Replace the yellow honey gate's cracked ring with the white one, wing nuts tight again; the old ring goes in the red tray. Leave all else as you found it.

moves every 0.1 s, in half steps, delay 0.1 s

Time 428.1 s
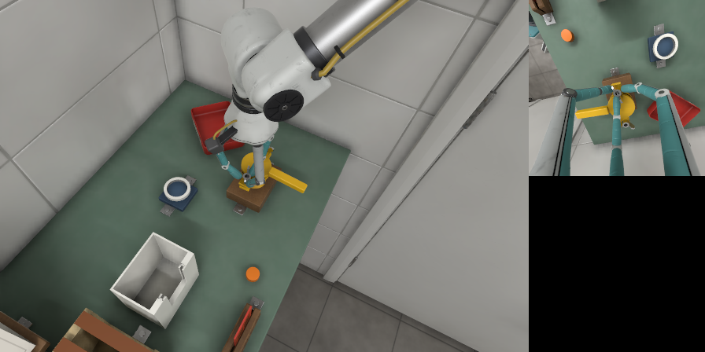C556 R501647346500600500467500594016t500486699i514508699m489506700e570511340

Rt500499499i499499499m500500499
Rt500506498i495497498m508495498
Rt500509498i494496497m511494497
R500496496500492500500t500508498i493496498
R500496496500452500500m509495497
R500496498500408500500i492496497
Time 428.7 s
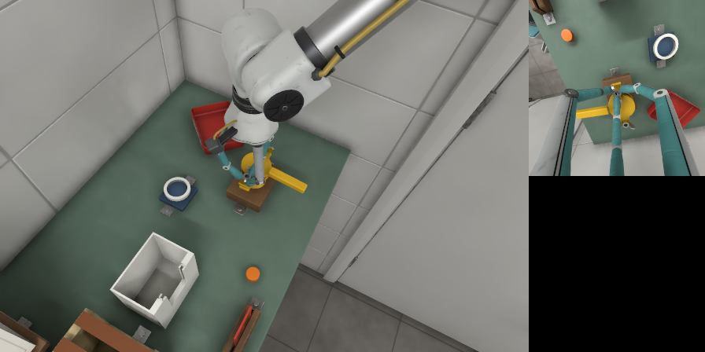C556 R502647346500600500466500594011t500489699i512507699m490506700e569511340

R500496498500372500500i493496497e496504500
R500496498500354500500
R500496498500346500500i495495498m512498496
R500496498500344500500
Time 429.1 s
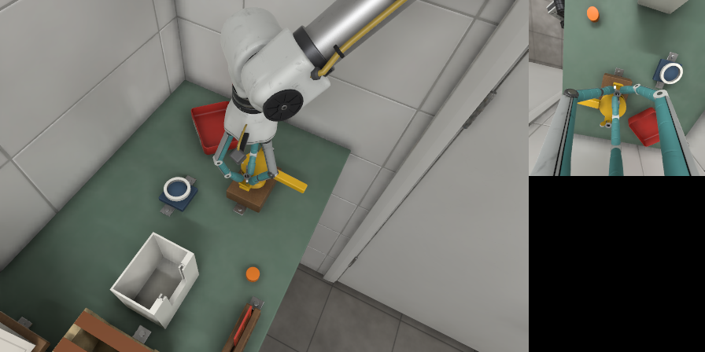C556 R501647346500600500420500560011t500489699i510507699m488504700e569511340

R500496496500344500500t500507498i494493498m514498496
R500496496500344500500t500508498i493493497m515498496
R500496496500342500500t500508497i492493496m515498495e496500502
R500496496500342500500
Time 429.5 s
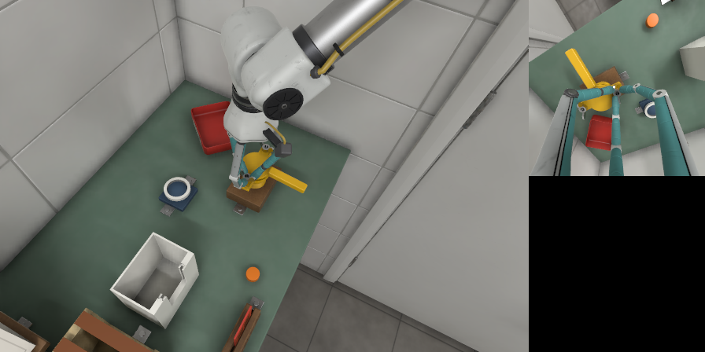C556 R502647347500600500402500480011t500489699i510506699m488504700e568510341

R500496496500342500500
R499496494500344500500
R499494494500344500500
R501494494500344500500e500500500
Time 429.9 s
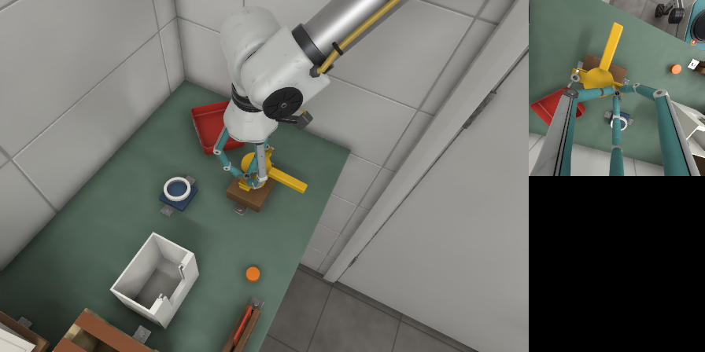C556 R501647347500600500451500413011t500489699i511506699m489505700e568509341

R501494494500342500500
R501494494500350500500
R501488494500390500500
R504484496500436500500i488497496m512494496
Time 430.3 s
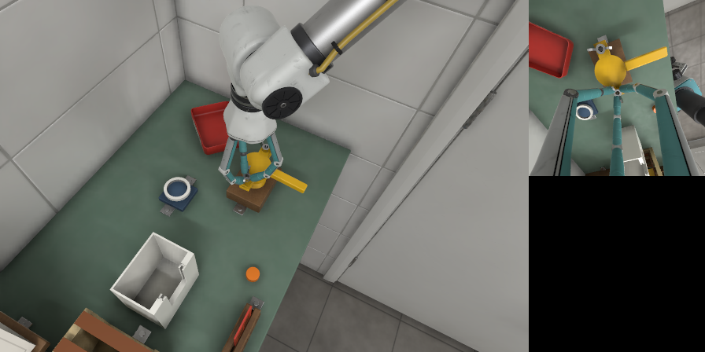C556 R501646347500600500523500403011t500489699i512505699m490506700e568509341

R502478498
R504476498t500504499i490498497m507494497
R504478498m508494497
R502482498
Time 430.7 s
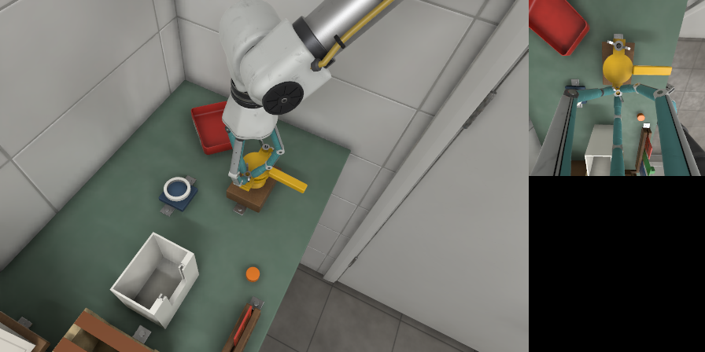C556 R501644346500600500557500418011t500490699i512506699m490507700e568507340

Rt500504499i491497497m510495496
R500492498
hold
hold
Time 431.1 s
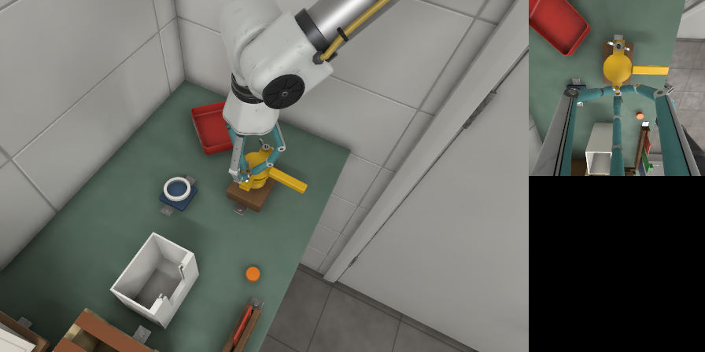C556 R501642346500600500557500418011t500489699i512506699m490506700e569506340

hold
R492498487500522500500
R479500474500546500500
R460504454500582500500
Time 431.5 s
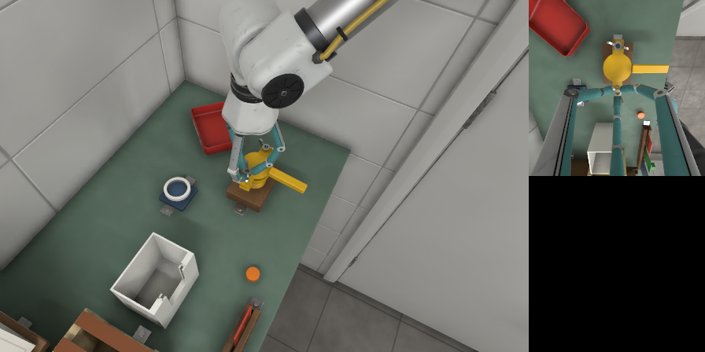C556 R501642346500600500553500415011t500489699i512506699m490506700e569506340

R447506442500610500500i490498497m509495496
R438508431500630500500
R435514429500638500500t500505499i489498497m510494496
R440530434500642500500t500506498i489496496m512494495
